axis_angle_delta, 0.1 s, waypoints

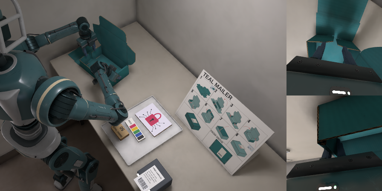R 516 -85 45, 57 -10 -82, 19 98 2, 16. L 557 151 86, 0 0 -100, 98 -21 1, 54. Base. Camera -225 -775 1234, 48 33 -81, 55 -83 -2

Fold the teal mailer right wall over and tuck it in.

right position: 0.0 -0.4 -0.6; rotation: -0.54 0.79 -0.28 1.0; gripper: 0.0
left position: -0.1 0.0 -0.3; rotation: 0.67 0.50 -0.54 0.4; gripper: 5.4
base: 0.0 0.0 0.0
